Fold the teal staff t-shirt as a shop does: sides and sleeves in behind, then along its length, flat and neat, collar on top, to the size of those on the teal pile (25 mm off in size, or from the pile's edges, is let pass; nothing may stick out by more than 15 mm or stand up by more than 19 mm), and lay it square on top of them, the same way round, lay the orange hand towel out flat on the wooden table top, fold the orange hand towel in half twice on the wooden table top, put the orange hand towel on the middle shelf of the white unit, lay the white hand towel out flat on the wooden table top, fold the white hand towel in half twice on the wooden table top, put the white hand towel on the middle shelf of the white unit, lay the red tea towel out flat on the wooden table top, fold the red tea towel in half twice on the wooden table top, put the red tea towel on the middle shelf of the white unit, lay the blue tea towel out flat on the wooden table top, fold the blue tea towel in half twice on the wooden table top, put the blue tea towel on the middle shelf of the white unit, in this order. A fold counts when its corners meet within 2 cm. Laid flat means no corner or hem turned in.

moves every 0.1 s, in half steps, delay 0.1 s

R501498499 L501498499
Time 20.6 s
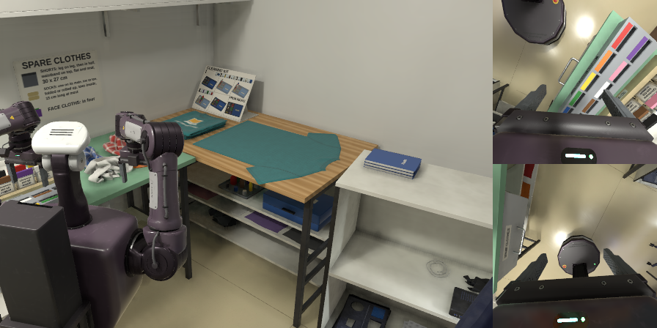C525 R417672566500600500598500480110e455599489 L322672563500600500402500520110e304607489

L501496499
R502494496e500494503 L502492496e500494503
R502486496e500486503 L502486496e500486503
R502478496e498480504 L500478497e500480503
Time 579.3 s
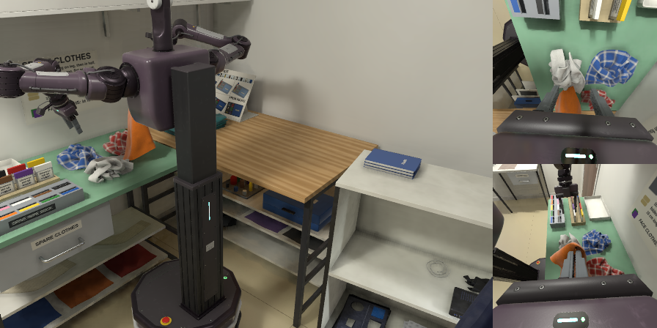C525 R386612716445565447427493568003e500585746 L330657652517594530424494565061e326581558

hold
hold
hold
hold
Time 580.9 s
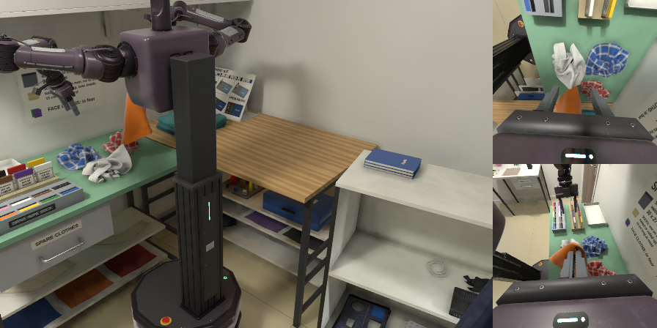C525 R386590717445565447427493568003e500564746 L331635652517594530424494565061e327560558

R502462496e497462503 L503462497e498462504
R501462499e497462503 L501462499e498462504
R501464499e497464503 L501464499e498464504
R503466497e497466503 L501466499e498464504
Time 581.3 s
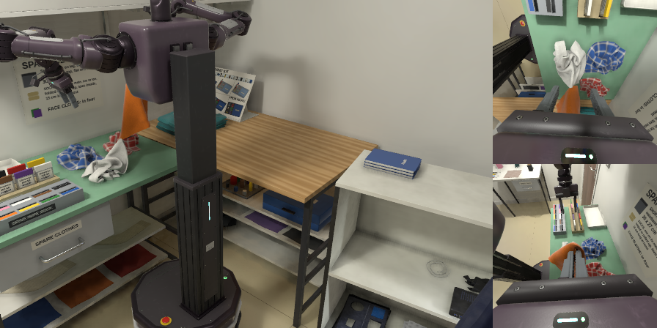C525 R386583717445565447427493568003e500556746 L331627652517594530424494565061e327552558

R503462497e497462503 L501464499e498462504
R501462499e497460503 L501462499e498460504
R501466499e497462503 L503464497e498462504
R503474497e499464501 L503474497e497464505
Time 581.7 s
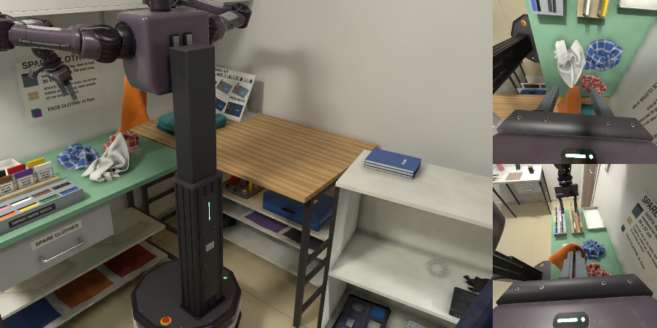C525 R386575717445565447427494568003e500548746 L331620652517594530424494565061e327544558

R503486497 Le497478505
hold
hold
hold
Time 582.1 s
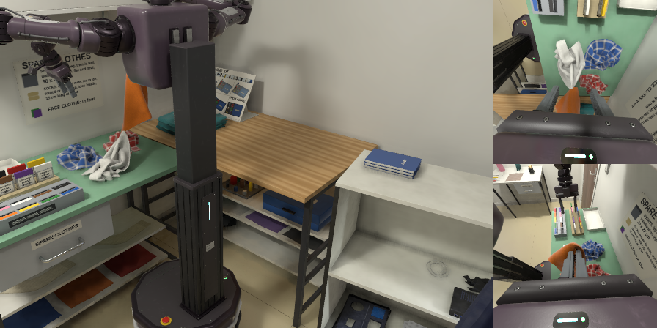C525 R386574717445565447427494568003e500546746 L331619652517594529424494565061e326541558

hold
hold
hold
hold
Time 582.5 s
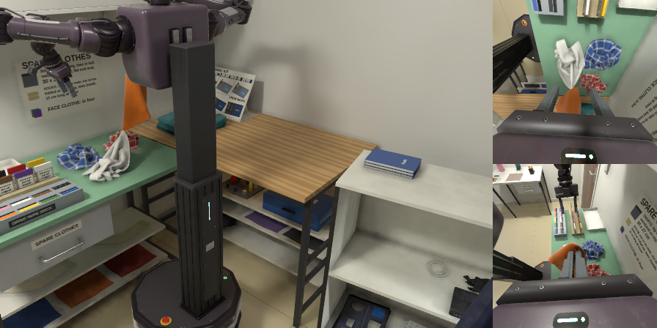C525 R386573716445565447427493568003e500546746 L331618652517594530424494565061e327541558

hold
hold
hold
hold
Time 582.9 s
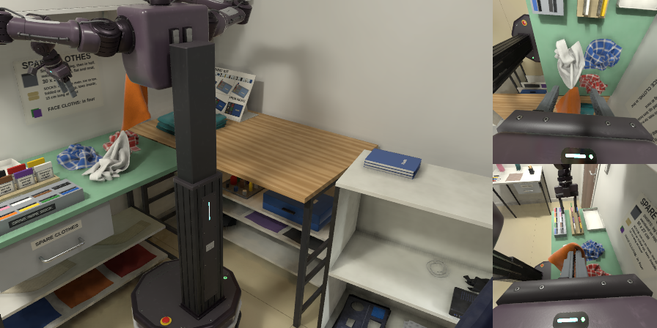C525 R386573717445565447427493568003e500546746 L331618652517594530424494565061e327541558

hold
hold
hold
hold
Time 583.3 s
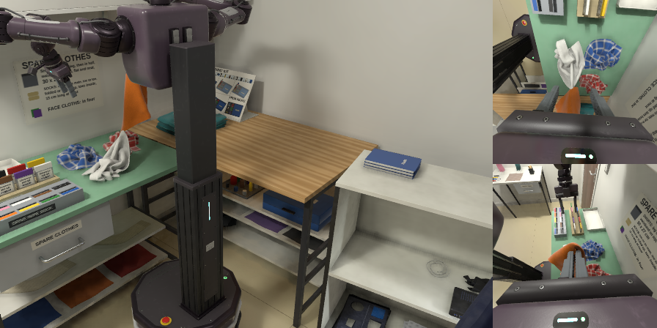C525 R386573717445565447427493568003e500546746 L331618652517594530424494565061e327541558

hold
hold
hold
hold
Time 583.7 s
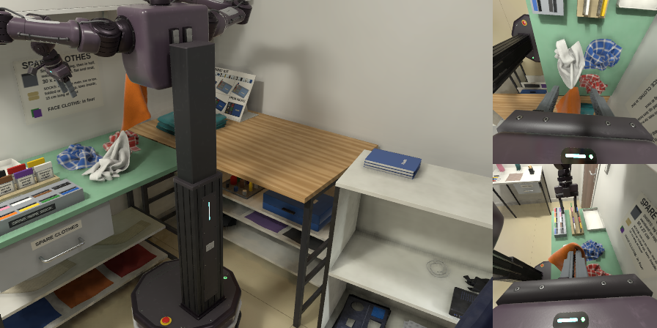C525 R386573717445565447427493568003e500546746 L331618652517594530424494565061e327541558

hold
hold
hold
hold
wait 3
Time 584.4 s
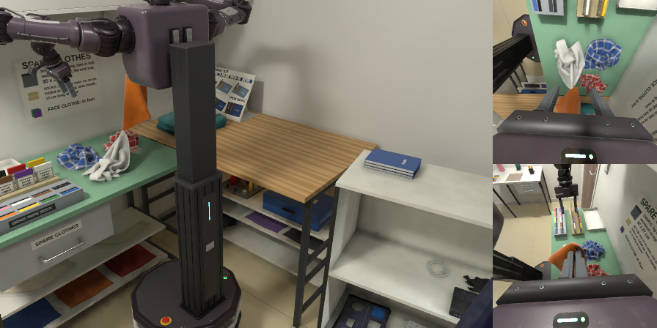C525 R386573717445565447427493568003e500546746 L331618652517594530424494565061e327541558

hold
R501502499 L501502499
R501514499e496514501 L501514499e498514504
R503530497e496532501 L501530499e498532504
R503542497e499542501 L501542499e498542504
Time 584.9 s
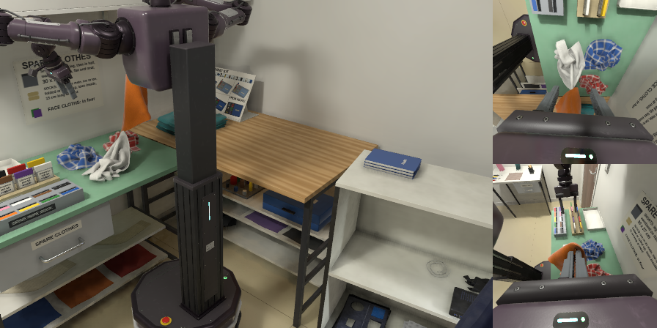C525 R386577716445565447427493568003e500549746 L331622652517594529424494565061e326545559

R501552499e499544501 L501552499e498544504
R501552499e499546501 L503552497e498546504
R503546497e497546503 L501546499e498544504
R503540497e497542503 L501540499e498542504
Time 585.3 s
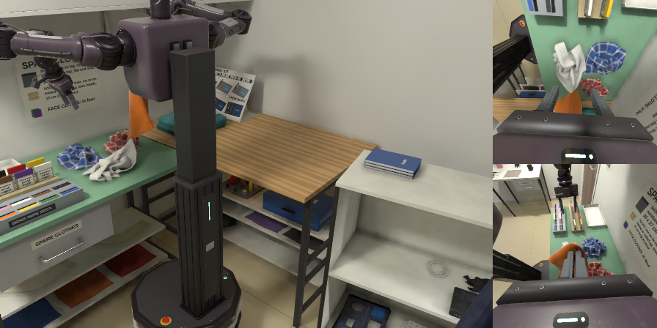C525 R386589717445565447427493568003e501559746 L331634652517594529424494565061e326555559

R503538497e496540501 L501538499e498540504
R501540499e496542501 L503542497e498542504
R501540499e496542501 L501540499e500542503
R501528499e494538502 L501528499e499538501
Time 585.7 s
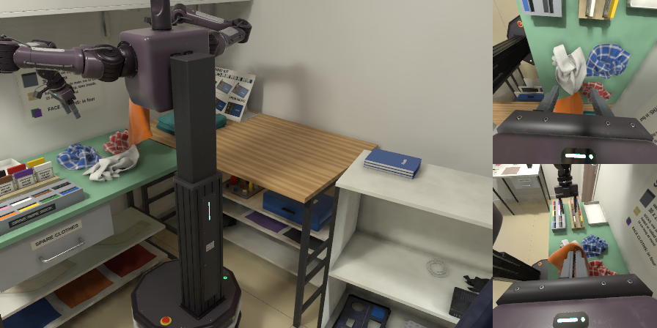C525 R386599717445565447427494568003e501569746 L331644652517594529424494565061e326565559

R503510497e494522502 L501512499
R503502497e496504501 L503502497
hold
hold
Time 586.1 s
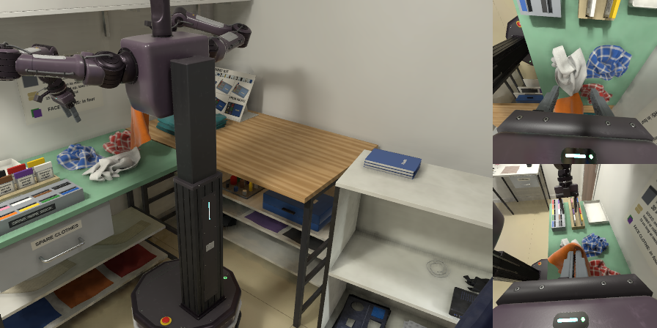C525 R386599716445564447427493568003e500572746 L331644652517594530424494565061e327568558

hold
hold
hold
B500499495
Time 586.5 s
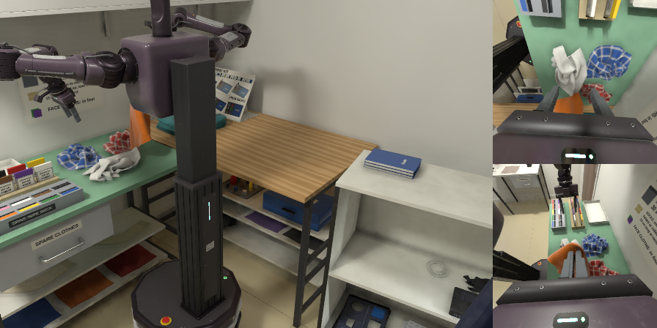C525 R386600717445565447427494568003e500572746 L331645653517594529424494565061e326568558

B500498485
B500496474
B499495463
B499493453
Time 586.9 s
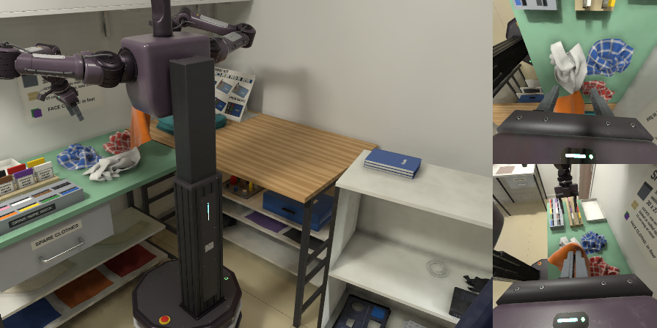C525 R396600722441565452433494574003e510572742 L335645663520594528431494572061e323568568

B499492444
B499491437
B498490432
B498489427
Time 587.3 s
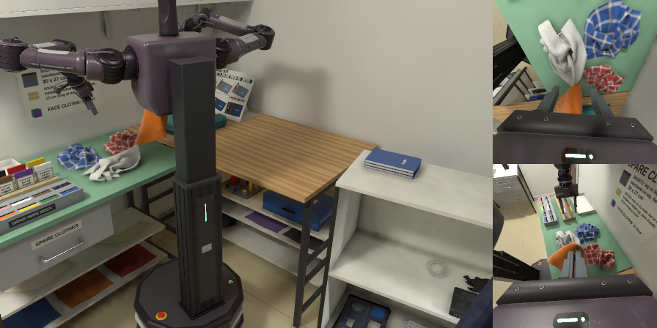C525 R416600731433565463447493584003e534572730 L345645683525594524444494582061e317568594

B499489424
B499489422
B498489423
B498489426
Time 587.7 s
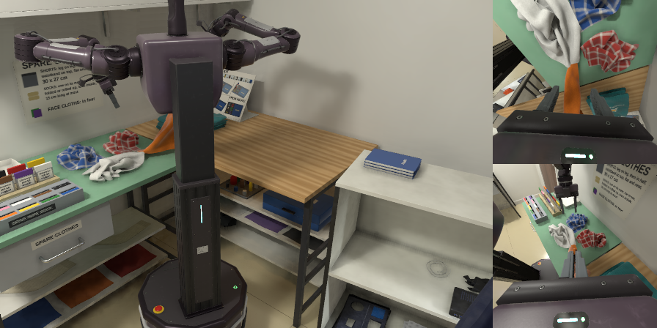C525 R449600737426564482471493595003e559572708 L368645710530594517467494594061e317568627

B499490429
B499491434
B499491442
B499492451
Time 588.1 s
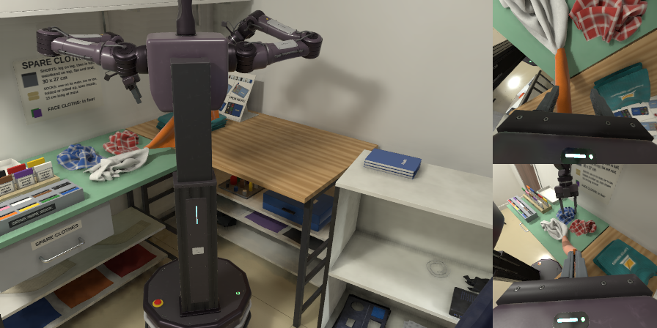C525 R473600736424564496490493599003e577572685 L389644725532594511486494599061e323568655

B499494460
B499496470
B500498480
B500499491
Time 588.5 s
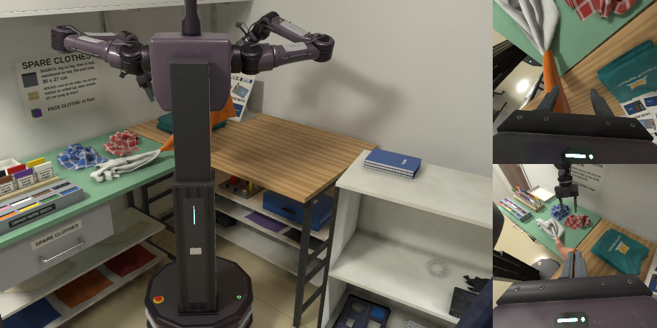C525 R484600734423564503498493600003e583572673 L399644730533594508494494600061e328568667

B501499494
B502499487
B503498474
B505496462
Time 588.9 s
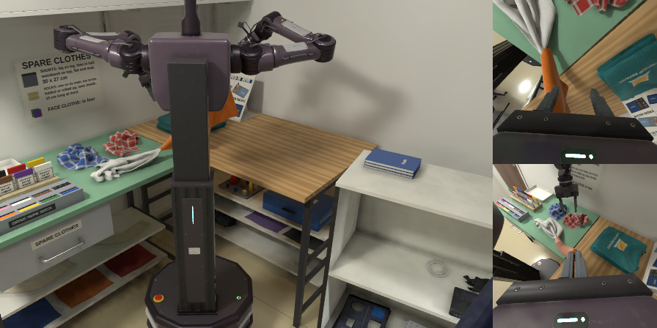C525 R489600734424565507504493600003e586572668 L404645734534594506500494600061e330568674

B506495453
B507494445
B508494437
B509493430
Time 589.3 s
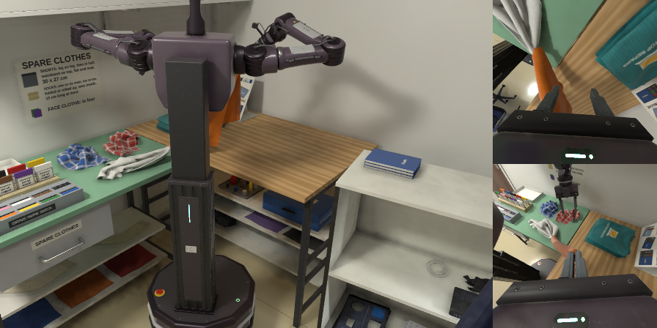C525 R510600730426564520521493598003e592572649 L426645745534594500518494598061e341568697

B510493426
L500498497 B510492424
B510492423
B509492424
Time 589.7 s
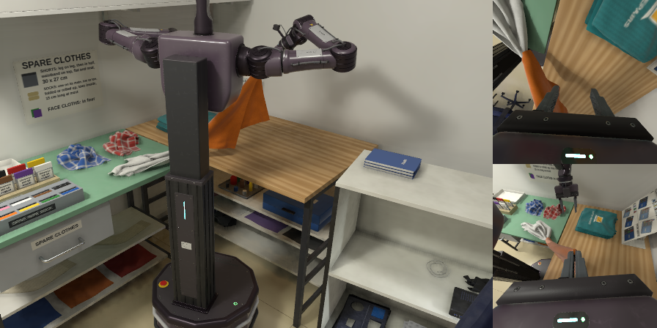C525 R531600721432565535541493591003e596572622 L453645753534594493537494593061e363568726

B509493426
B509493430
B508493437
B507494445
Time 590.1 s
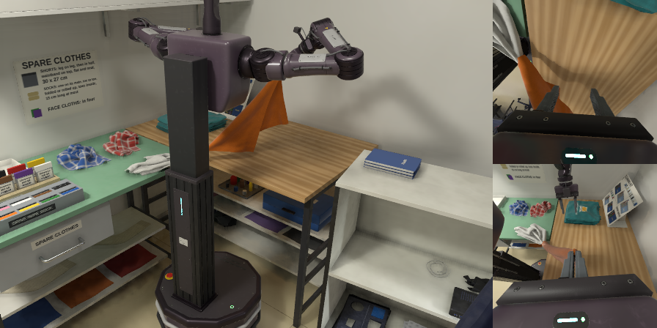C525 R553600704442564550561493579003e593572596 L485645754531594485558494581061e388568748

B506496453
B505497462
B504497472
B502498484
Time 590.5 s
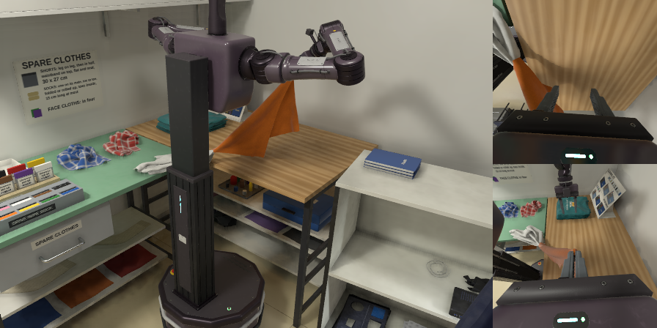C525 R562600696448564556569493572003e589572582 L499645752529594482566494575061e404568758

hold
hold
hold
hold
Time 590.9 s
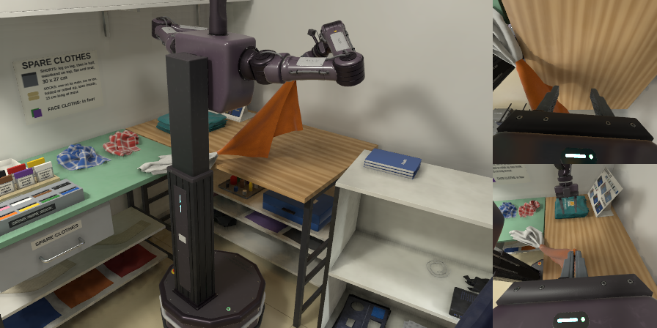C525 R562599695448565556569493572003e589572581 L499644752529594482566494574061e405568758

hold
hold
hold
hold
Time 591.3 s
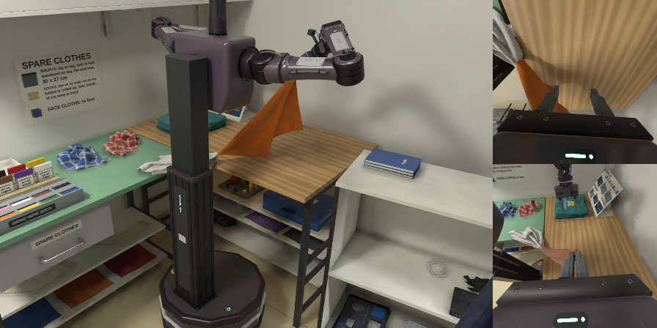C525 R562600696448564556569493572003e589572581 L499645752529594482566494574061e405568758

hold
hold
hold
hold
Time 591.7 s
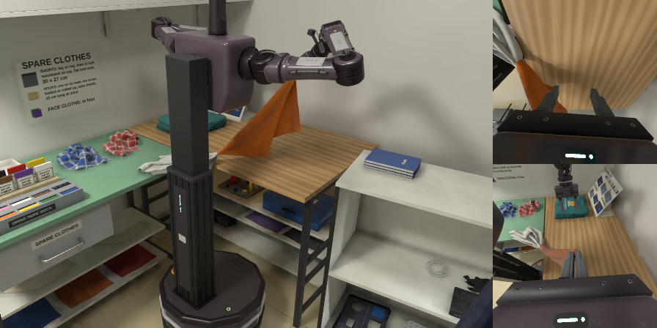C525 R562600696448564556569493572003e589572581 L499645752529594482566494574061e405568758

hold
hold
hold
hold
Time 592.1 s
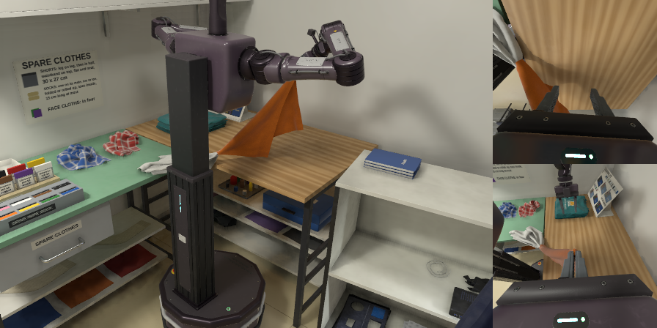C525 R562600696448564556569493572003e589572581 L499645752529594482566494574061e405568758

hold
hold
hold
hold
hold
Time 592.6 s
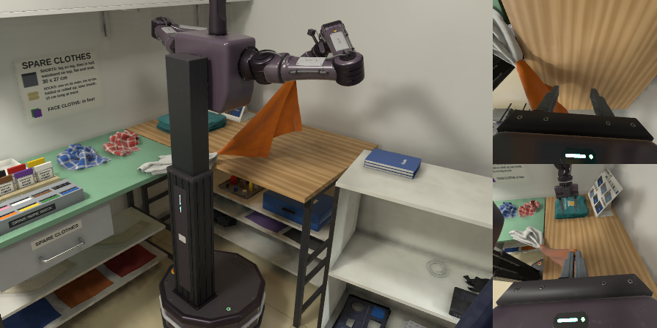C525 R562600696448564556569493572003e589572581 L499645752529594482566494574061e405568758

hold
hold
hold
hold
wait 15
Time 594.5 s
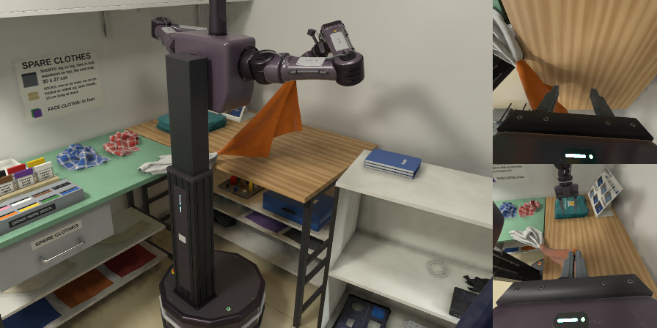C525 R562600696448564556569493572003e589572581 L499645752529594482566494574061e405568758

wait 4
R500498497 B500500501
R502498496500502500500 B499500502
R504498496 B498500504
R506498495500502500500 B497499506
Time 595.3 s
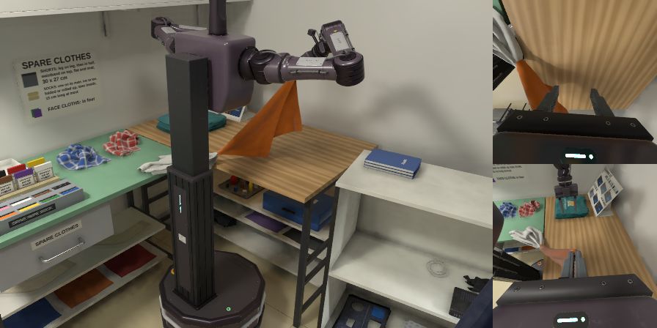C525 R562600696448565556569494572003e589572581 L498645752529594482566494575061e404568758

R507498493500504500500 B496499508
R510498494500506500500 B495499510
R512498492501506499500 B494499511
R515498492501506499500 B494499512
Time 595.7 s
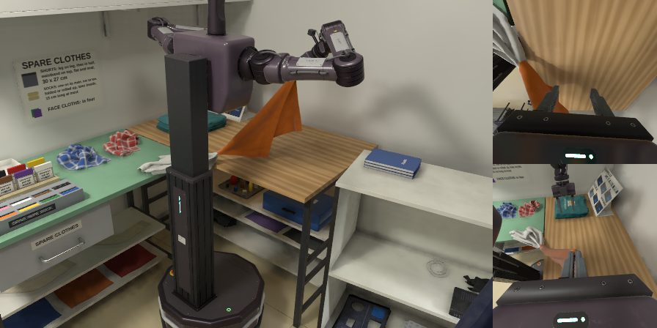C525 R562600695448565556569493572003e589573581 L494645751530594483564494577061e400568754

R516498491500506500500 B494499514
R518498490500506500500 B493498516
R520500490500506500500 B492498517
R521498487500508500500 B491498518
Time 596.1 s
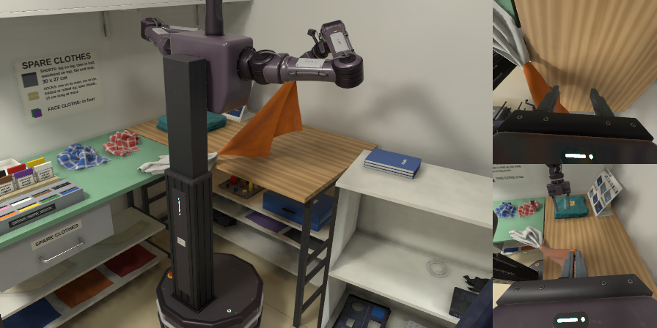C525 R563600695448565556569493572003e589574581 L486645749531594485560494580061e393568748

R522498486500508500500 B491498519
R522498486500508500500 B490498520
R525498489500510500500 B490498521
R525498489500510500500 B490498521
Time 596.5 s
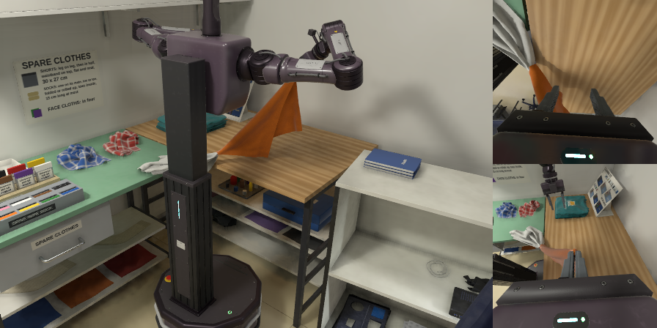C525 R562599695448564556570494571003e589576582 L477644746532594487554494584061e385568739

R526500487500510500500 B489498522
R528500486500510500500 B489498523
R528498483501510499500 B489498524
R529498485501510499500 B489498524
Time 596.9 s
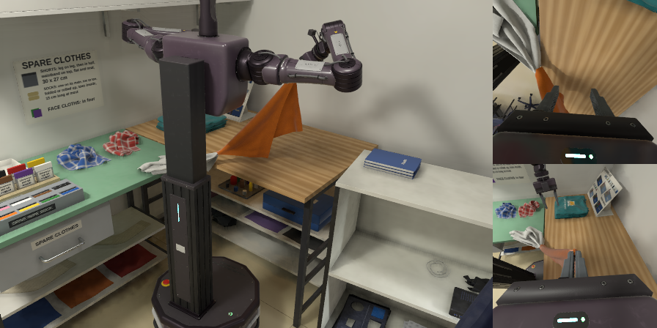C525 R562600695448564557570493571003e589578582 L467645742532594489548494587061e376568728

R528498486500510500500 B488497524
R528498486500510500500 B488497524
R529498485500510500500 B488498524
R529498485500510500500 B489498523
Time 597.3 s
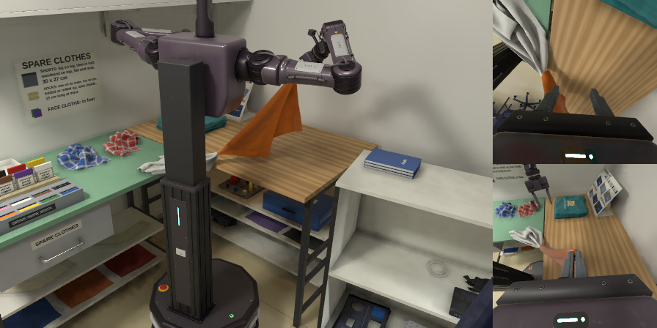C525 R563600694448564557570493571003e589580583 L457644737533594491542494591061e367568716

R526498487500510500500 B489498523
R526498487500510500500 B489498523
R526500487500510500500 B489498522
R525500486500510500500 B490497521
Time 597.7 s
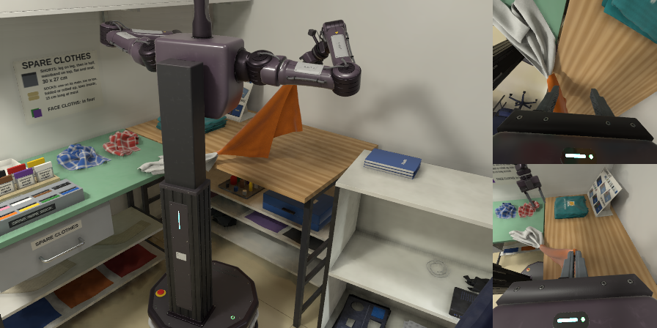C525 R562600694448564557570494571003e589581584 L449645732534594493536494593061e360568705

R525498486500510500500 B490498521
R523498487500508500500 B491498520
R522498489500508500500 B491498519
R520498490500508500500 B492498518
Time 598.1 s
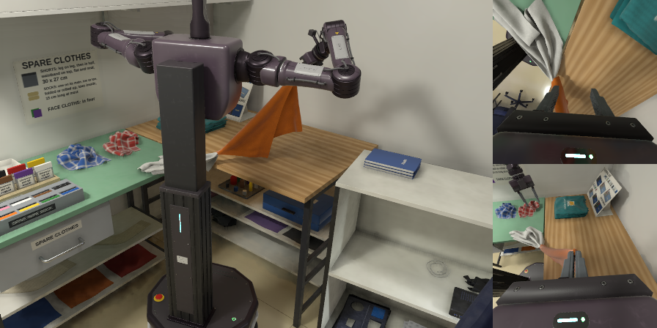C525 R563600694448564557570494571003e589583585 L441645726534594496530494595061e354568694

R518498490501506499500e499510496 B492499516
R516498491501506499500 B493499514
R516498491500506500500 B493498513
R513498491500506500500 B494498512
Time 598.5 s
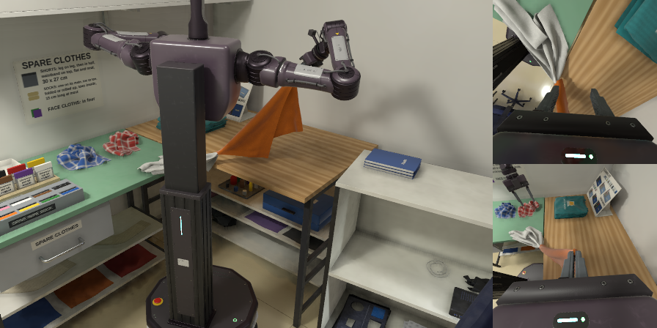C525 R563600694449564557570493571003e589585585 L436645722534594497525494597061e350568686

R512498492500504500500 B495499511
R510498494500504500500 B496500509
R507498496 B497499507
R504498496500502500500 B498499505
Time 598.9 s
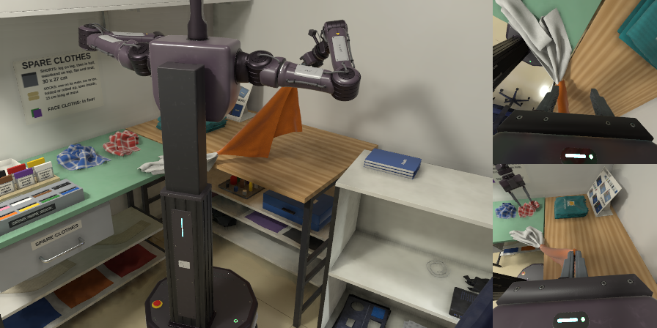C525 R563600694448564557570493571003e589585586 L433644720534594498523494597061e348568681

R503498495500502500500 B498500504
R502498496
hold
hold
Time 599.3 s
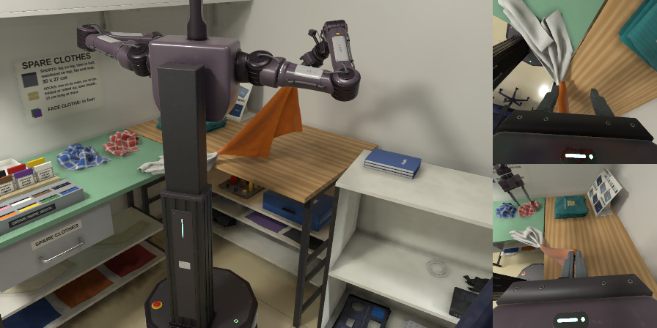C525 R563600693448564557570494571003e589586586 L432644719534594498522494597061e347568679

hold
hold
hold
hold
hold
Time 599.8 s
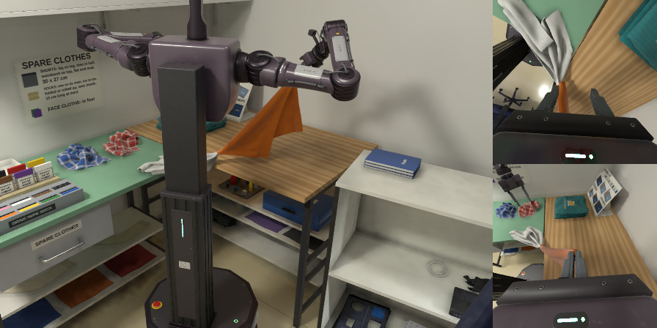C525 R563600694448564557570494571003e589586586 L432644719534594498522494597061e347568679

hold
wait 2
L503508492500494503500
L508518485498488507507
L514528477498484510500
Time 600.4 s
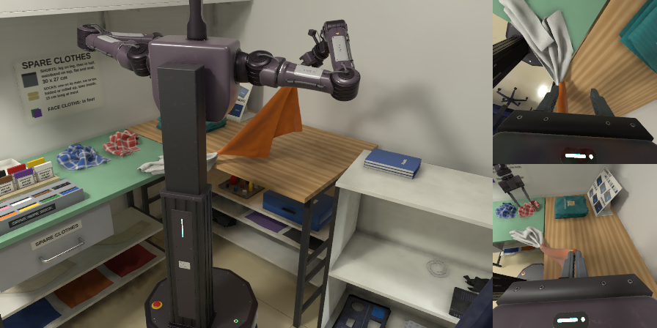C525 R562600694448564557570494571003e589586586 L434647717531595499517495598061e348567681

L519534470498478513511
L519538467496476514500
L519538467496476514517
L520538469498476515500
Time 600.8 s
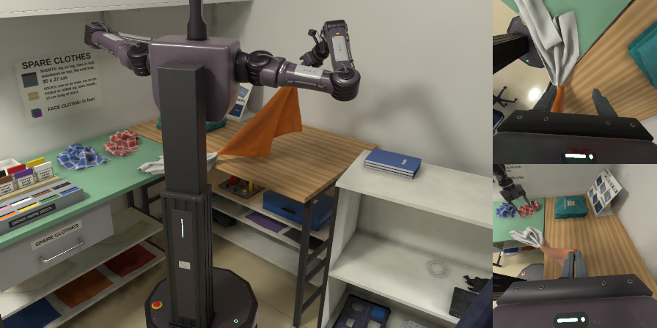C525 R563600694448564557570494571003e589586586 L438655711522598501501498600078e355566689

L519538470498476515504
L519538470496476514500e561494550
L519538467496476514505e568494549
L519538467496476514500
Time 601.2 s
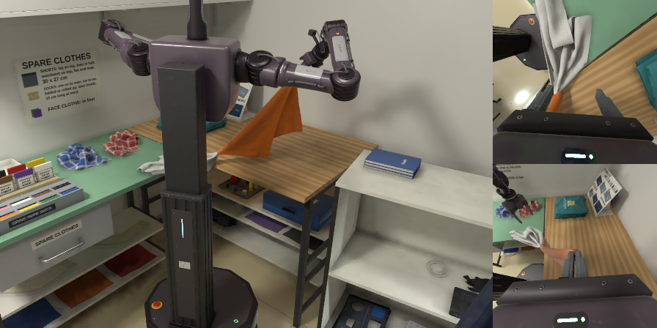C525 R563600694448564556570494571003e589586586 L443664705510600502483500599087e368564700

L519536470496476514503
L514530477498480513500
L508522482498486507500
L502510490500492503500
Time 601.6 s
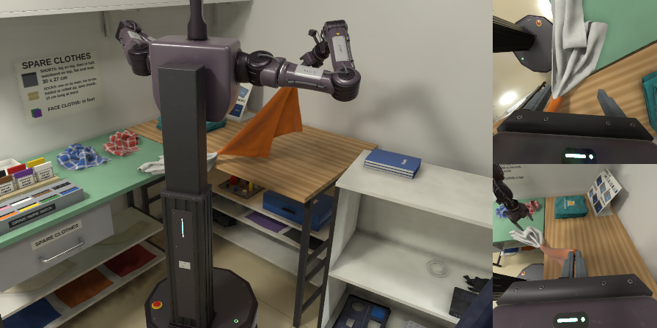C525 R563600694448564556570494571003e589586586 L446671700500600500468500595090e381567708

hold
hold
hold
hold
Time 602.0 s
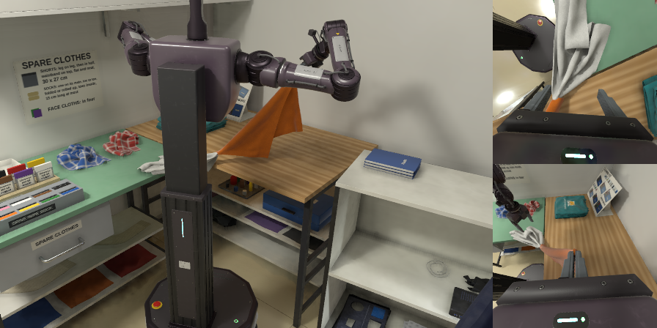C525 R563600694448564557570494571003e589586586 L446671700500600501467499594090e382567708

L499500499
hold
hold
L496500498
hold
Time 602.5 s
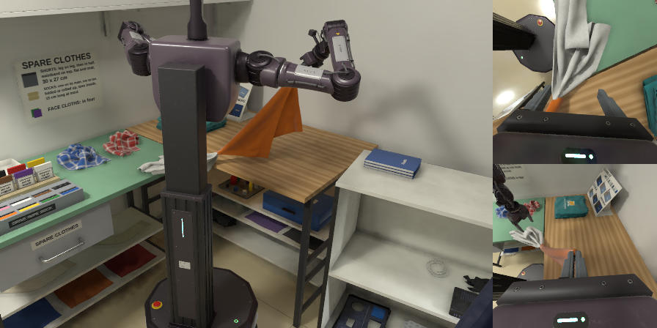C525 R563600694448564557570494571003e589586586 L446671700500600501467499594090e382567708

hold
hold
L509508495500506500500
L520518493500512500500
L533528489500516500500
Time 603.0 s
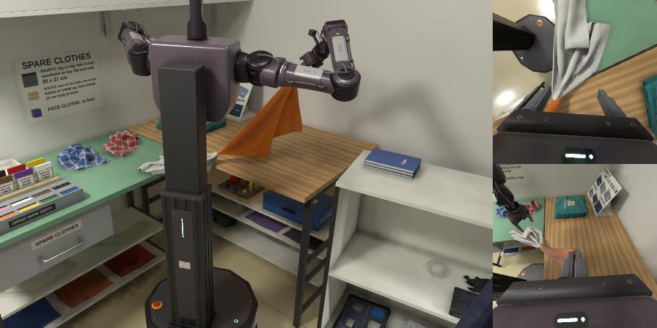C525 R563600694448564557570494571003e589586586 L448673699500600500470500595090e385568709

L540534488500520500500
L539536487500522500500
L536536487500522500500e553516514
L532536488500522500500
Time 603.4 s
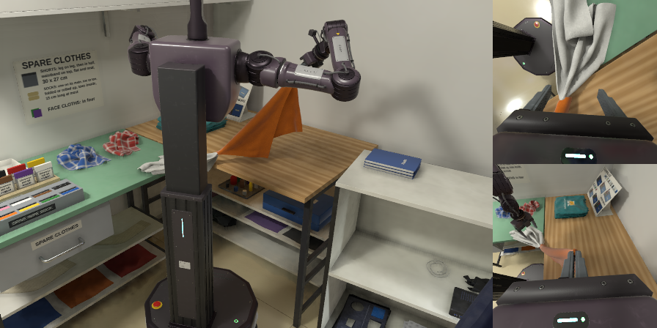C525 R563600694448564556570494571003e589586586 L458681696500600500487500599090e397573713

L526536490501522499500
L517536493500522497500
L510534496500520500500
L503534497500512500500
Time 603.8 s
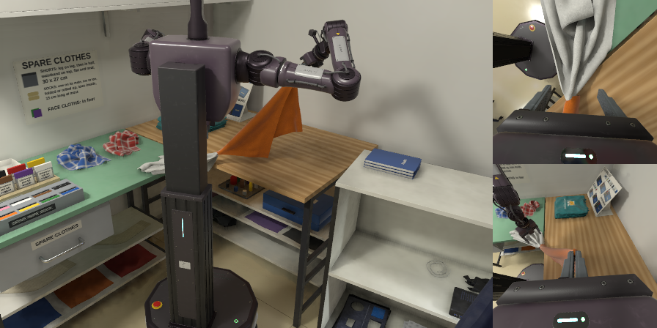C525 R563600694448564557570494571003e589585586 L462688695500600500502500600090e405578715

L500536497
L500534497
L499534499
L499532499e511516501
